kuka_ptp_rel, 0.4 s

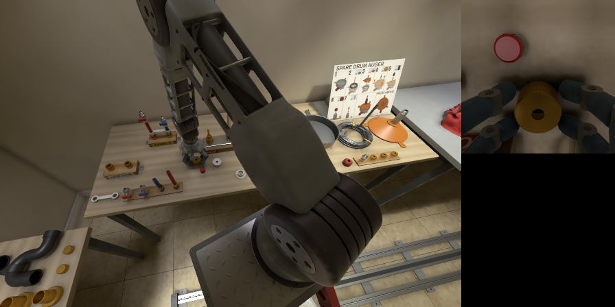R joints -10 58 110 0 13 -64, 696 84 23, 0 0 -100, 29 96 0, 38, tips 19 -27 146, 18 27 146, -18 27 147, -18 -27 146. Torso joints 538. Base. Head -28 54. Camera 199 156 721, 53 -27 -81, -46 -89 0

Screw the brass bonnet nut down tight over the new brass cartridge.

PTP_REL {A1 0.08, A2 -0.01, A3 0.10, A4 -0.01, A5 -0.10, A6 -0.58}
GRIP(14.0)
SET_thumb({thumb_x 0.0, thumb_y 14.1, thumb_z -0.2})
SET_index({index_x 0.0, index_y -12.8, index_z 0.0})
SET_middle({middle_x 0.0, middle_y -13.5, middle_z -0.1})
SET_ring({ring_x 0.0, ring_y 13.3, ring_z 0.0})
